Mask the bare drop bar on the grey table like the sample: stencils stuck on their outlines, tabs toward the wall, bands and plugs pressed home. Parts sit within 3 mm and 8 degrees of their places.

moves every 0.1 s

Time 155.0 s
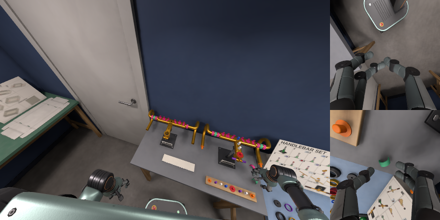C547 R655714293516598507486495599047t500467646i512532646m488532646e612617228 L438690278502600498433500426008t500506644i512467646m488495645e418619203 E506547

R503517501
R503517501
R502513501
R501508500
R500503499500500500500
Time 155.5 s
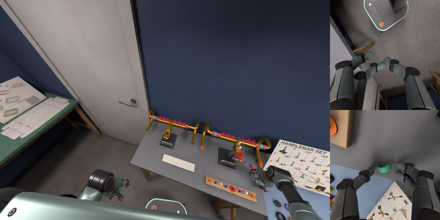C547 R656721294516598507486495599047t500467646i512532646m488532646e609620234 L438690278502600498433500426008t500506644i512467646m488495645e418619203 E506547

hold
hold
R500499500
hold
hold
Rt500509500i500494500m500509500
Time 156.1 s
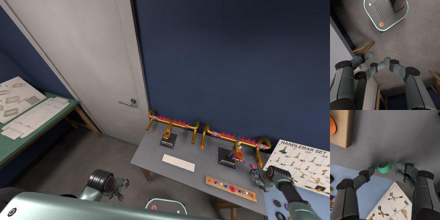C547 R656721294516598507486495599047t500467646i512532646m488532646e609620235 L438690278502600498433500426008t500506644i512467646m488495645e418619203 E506547

Rt500508500i500495501
Rt500508500i500495501m500509500
Rt500508500i500495500m500505500
Ri500493500
Ri500493500
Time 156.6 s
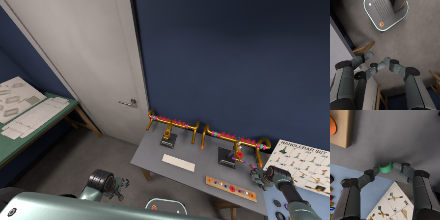C547 R656721294516598507486495599036t500479646i512524647m488542647e609620235 L438690278502600498433500426008t500506644i512467646m488495645e418619203 E506547

Ri500493499
Rt500504499i500492499
Rt500505498i500491498
Rt500507497i500491497
Rt500508497i500491497
Rt500509497
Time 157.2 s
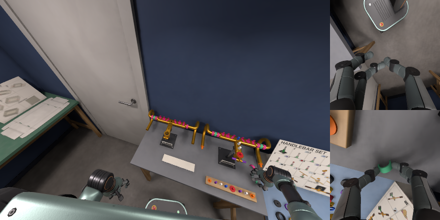C547 R656721294516598507486495599035t500480645i512522648m488542647e609620235 L438690278502600498433500426008t500506644i512467646m488495645e418619203 E506547

R499498500
R499493500
R497486500500500499500
R485480500501498496500
R470478500501496492500
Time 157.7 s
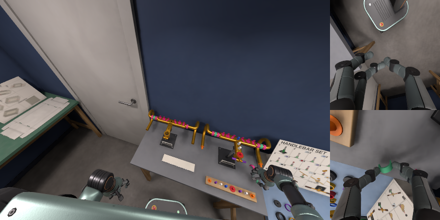C547 R654716294518598507485495599034t500481645i512523648m488542647e610619230 L438690278502600498433500426008t500506644i512467646m488495645e418619203 E506547

R452480501502494488500
R440484504504493485500
R433488508504494484500
R435488512503497485500
R437487518501500488500
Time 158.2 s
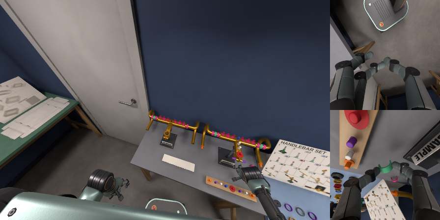C547 R626709298540590515475496597034t500481645i512523648m488542647e592628216 L438690278502600498433500426008t500506644i512467646m488495645e418619203 E506547

R440484522499503491500
R445479528498506496500
R449475532497510500500
R454470537496513504500
R459469539495514507500
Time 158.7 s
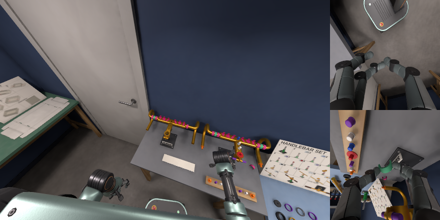C547 R599697312546588505488501599034t500481645i512523648m488542647e563636231 L438690278502600498433500426008t500506644i512467646m488495645e419619203 E506547

R462468541496515510500
R464467542496516511500
R466466543497517511500
R466465545497518511500
R466467545498518511500
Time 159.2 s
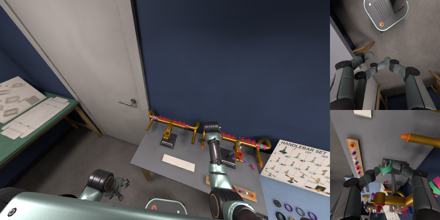C547 R580681333529595488516507598034t500481645i512523648m488542647e556631261 L438690278502600498433500426008t500506644i512467646m488495645e419619203 E506547

R466469547499517510500
R466472547502517507500
R465476547504516504500
R463482547507515502500
R462487548509515500500
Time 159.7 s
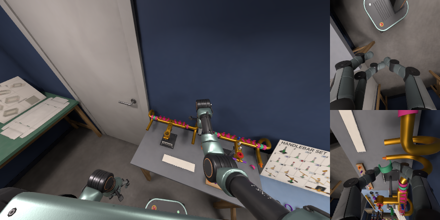C547 R561668358514598486543507590034t500481645i512523648m488542647e552615287 L438690277502600498433500426008t500506644i512467646m488495645e418619202 E506547

R467496539508512498500
R475501529507509497500
R484504517505505498500
R491503509504503499500
R497501503
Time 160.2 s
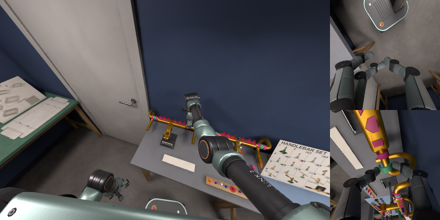C547 R550668372516598493556496583034t500481645i512523648m488542647e548602297 L439690277502600498433500426008t500506644i512467646m488495645e419619202 E506547

hold
R501499499
hold
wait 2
R502499498
hold
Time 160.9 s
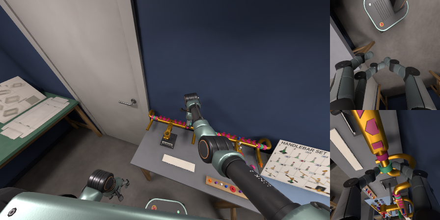C547 R549668373516598494556496583034t500481645i512523648m488542647e548602297 L438690277502600498433500426008t500506644i512467646m488495645e419619202 E506547

hold
hold
R500503498502503499500
R500507497504505499500
R499508496
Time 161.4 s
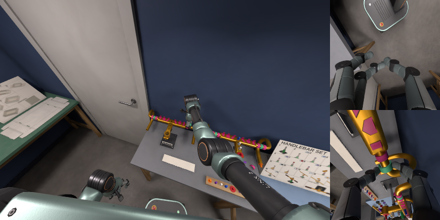C547 R549670372517598496559493580034t500481645i512523648m488542647e547604296 L438690277502600498433500426008t500506644i512467646m488495645e419619202 E506547

R500506497502501500500
R501506499
R501507499
R501507499
R500508499
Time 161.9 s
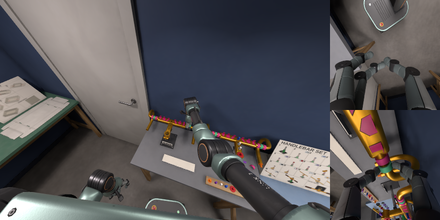C547 R549674372517598497559492580034t500481645i512523648m488542647e547605295 L438690277502600498433500426008t500506644i512467646m488495645e419619202 E506547

R500506499
hold
hold
hold
hold
Rt500493500i500506500m500492500
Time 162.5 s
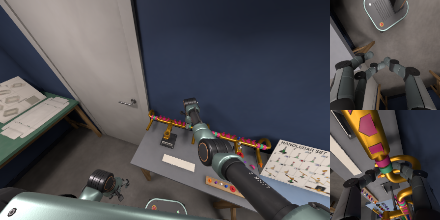C547 R549675372517598497559492580034t500481645i512523648m488542647e547604296 L438690278502600498433500426008t500506644i512467646m488495645e419619202 E506547

Rt500494499
Ri500506500m500492500
R501499499t500492500i500506500
Rt500490501i500505500
Ri500503499
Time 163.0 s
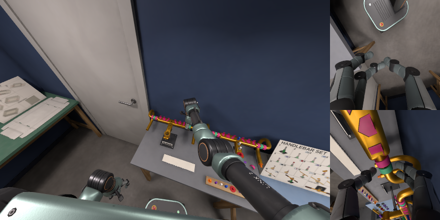C547 R549676372517598497559492580044t500471645i512531648m488533647e548604295 L439690277502600498433500426008t500506644i512467646m488495645e419619202 E506547

hold
hold
hold
R500493499
R501487498500502501500
R501484499502508505500
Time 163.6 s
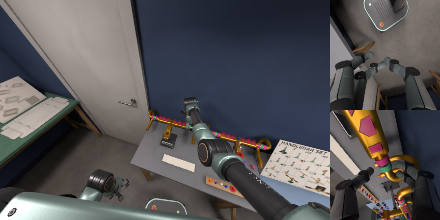C547 R549673372517599497560492579049t500466645i512532647m488533647e547605295 L438690277502600498433500426008t500506644i512467646m488495645e419619202 E506547

R503487498503515510500
R503490499503517512500
R503495499503514511500
R502498499502508506500
hold
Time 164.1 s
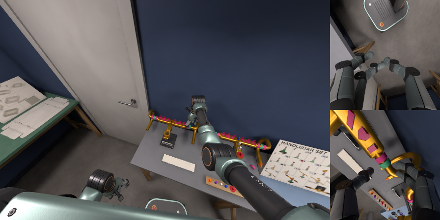C547 R550670372500600500577500563049t500466645i512532647m488533647e551609293 L438690277502600498433500426008t500506644i512467646m488495645e418619202 E506547

hold
hold
hold
Rt500508500i500494500
Rt500506502i500495501
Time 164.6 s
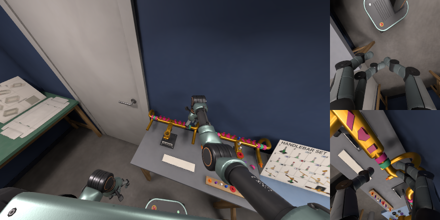C547 R550669372500600500578500563047t500468645i512531647m488533647e552609293 L438690277502600498433500426008t500506644i512467646m488495645e419619202 E506547

Rt500506501
Rt500507501i500495501
Rt500508500i500494500
Rt500509500i500494500
Rt500509499i500493499
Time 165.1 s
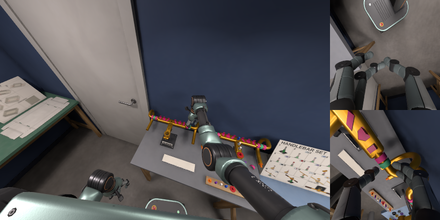C547 R550669372500600500577500563031t500480647i512523648m488533647e552609293 L438690277502600498433500426008t500506644i512467646m488495645e419619202 E506547

Rt500509498i500493499
Rt500510498i500493499
Rt500509498i500494499
Ri500494499
Ri500494499
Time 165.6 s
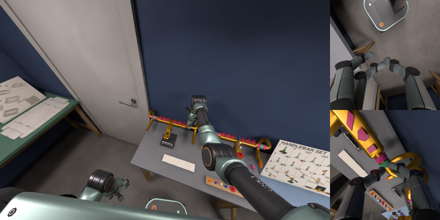C547 R550669372500600500577500563013t500493644i512514646m488533647e552609293 L438690277502600498433500426008t500506644i512467646m488495645e419619202 E506547

Ri500490498
R501501498
R501502498i500495499
R501505498
R500507499
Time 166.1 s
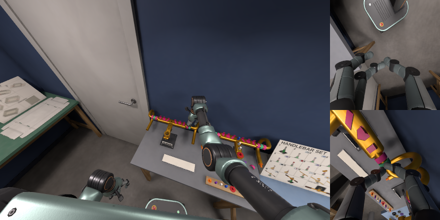C547 R550671372500600500577500563008t500494644i512505645m488533647e552609292 L438690277502600498433500426008t500506644i512467646m488495645e419619202 E506547

R500509499
R501513499t500502500i500499500
R501518499t500503499
R501523499i500498500
Rt500504500i500498501
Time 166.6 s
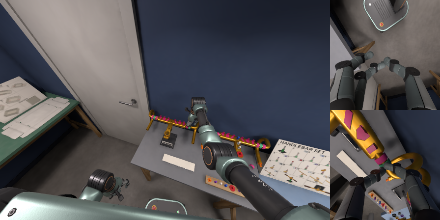C547 R550672375500600502577499563008t500494643i512505644m488533647e553608296 L439691279502600499433500426008t500506644i512467646m488495645e419619205 E506547

Rt500505500i500497501
R501522500i500497502
hold
R501520500t500501500i500499500
R501506499499500500500t500501500i500501500
R502490497500501500500t500499500m500501500
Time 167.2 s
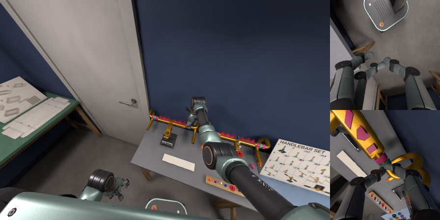C547 R550671374500600502577499563008t500494644i512505644m488533647e553609295 L439691279502600499433500426008t500506644i512467646m488495645e419619205 E506547

R507480490502506501500t500498500i500502500m500503500
R513475479505512503500t500488501i500512501m500507500
R520488464508518505500t500477501i500523502m500514500
R525501455510522505500t500478501i500522502
R531516450512525505500t500485501i500515502m500506500
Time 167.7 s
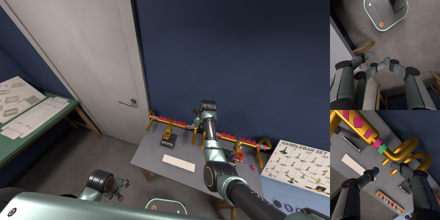C547 R557666361496599513590498544042t500475645i512524646m488545647e554624276 L439690277502600498433500426008t500506644i512467646m488495645e419619202 E506547

R533524449514527504500t500493500i500508500m500499499
R533528449515528504500i500504500m500495500
R533529447516528503500m500494500
R533528447516527503500t500499500m500493500
R533528448515526503500m500493500
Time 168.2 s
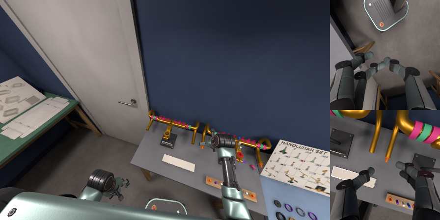C547 R573679335502592540600499496051t500468645i512532646m488540647e564636234 L438690278502600498433500426008t500506644i512467646m488495645e418619203 E506547

R536529450515525503500m500493500
R540528454514524502500m500494500
R546527460513521502500
R552524467511518502500
R557521475509514501500
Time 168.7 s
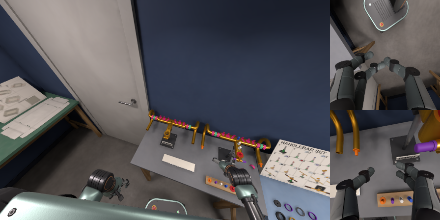C547 R596693314517581556591509459048t500467645i512532646m488533647e583627204 L438690278502600498433500426008t500506644i512467646m488495645e418619203 E506547

R559519482507512500500m500499500
R561518488505510499500
R562518492502509497500
R561519497499510495500
R562521501496511493500
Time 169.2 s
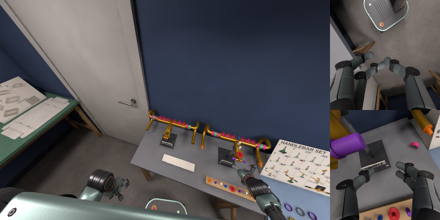C547 R627703308530576557582510444047t500467645i512532646m488532647e600620205 L438690278502600498433500426008t500506644i512467646m488495645e418619203 E506547

R560521508492512492500
R558521512489513491500
R547518513488513491500
R536513512489511493500
R522508509492508495500
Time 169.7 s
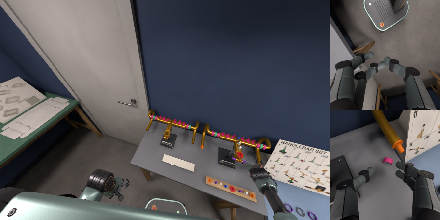C547 R655712312550579536569489428047t500467645i512532646m488532647e600626227 L438690278502600498433500426008t500506644i512467646m488495645e418619203 E506547

R512504505494505497500
R504501501
hold
hold
hold
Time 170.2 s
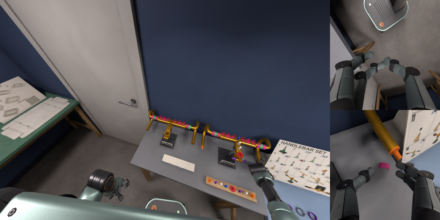C547 R658714313554579530565483426047t500467645i512532646m488532647e599627234 L438690278502600498433500426008t500506644i512467646m488495645e418619203 E506547

hold
hold
R499499500
R498499500
hold
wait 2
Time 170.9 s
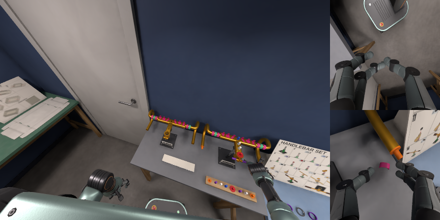C547 R658714313554579530565483426047t500467645i512532646m488532647e599627234 L438690278502600498433500426008t500506644i512467646m488495645e418619203 E506547

R503505502
R507510504
R509513506
R509513506
R506510504
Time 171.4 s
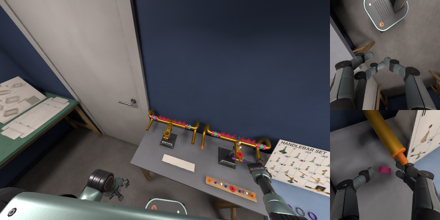C547 R662719316554579530565483426047t500467645i512532646m488532647e598627241 L438690278502600498433500426008t500506644i512467646m488495645e418619203 E506547

R504506502
hold
R500500500
hold
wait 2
Rt500502501i500509501m500495501
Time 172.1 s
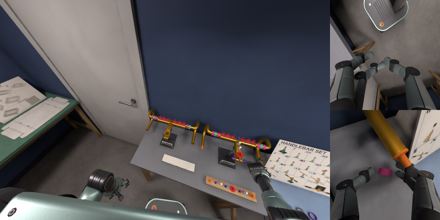C547 R662721316554579530565484426047t500468645i512532646m488532647e598626245 L438690278502600498433500426008t500506644i512467646m488495645e418619203 E506547

Rt500506502
Rt500506501i500508500m500494500
Ri500505500m500493500
Rt500502500m500493500
Ri500502500m500494500
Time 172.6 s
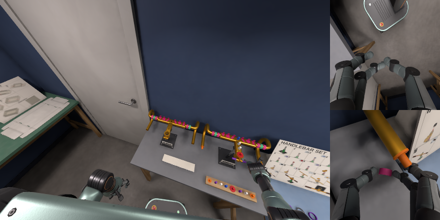C547 R662721316554579530566484426042t500473646i512542647m488523647e598626245 L438690278502600498433500426008t500506644i512467646m488495645e418619203 E506547

Rm500495499
hold
hold
hold
R500497499
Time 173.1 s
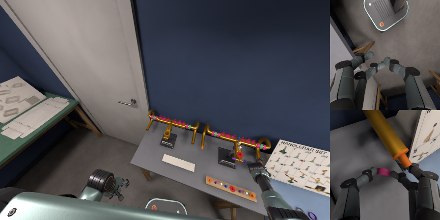C547 R662721316554579530565484426040t500473647i512543647m488519646e598626245 L438690278502600498433500426008t500506644i512467646m488495645e418619203 E506547

R500495499
R500492500t500501500
R499492500
R499493499m500498500
R500495499t500503500m500497500
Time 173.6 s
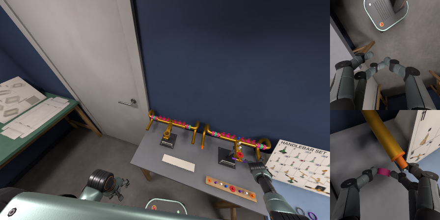C547 R662718316554579530565483426040t500474647i512543647m488519647e598626242 L438690278502600498433500426008t500506644i512467646m488495645e418619203 E506547

R500497499m500496500
R500498500t500504500m500496500
Rt500504500m500495499
hold
R498498499501499500500m500494498
